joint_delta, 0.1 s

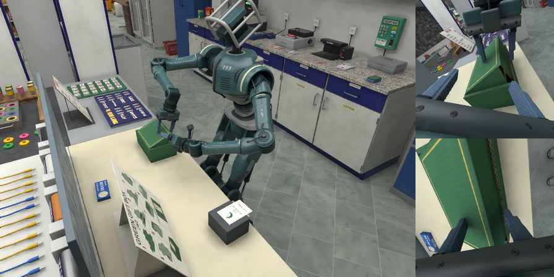R joints 88 19 -100 104 -112 80 -1, 454 -22 117, 30 -1 -95, -95 2 -30, 66. L joints 42 54 -62 98 -34 38 46, 469 97 140, 21 -96 -19, -75 -3 -66, 94. Torso joints 423. Base. Camera 885 1241 906, -41 -74 -54, -87 49 -1

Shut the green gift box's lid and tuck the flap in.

R490495530436615518420513 L500500500499500500500500 B500500500
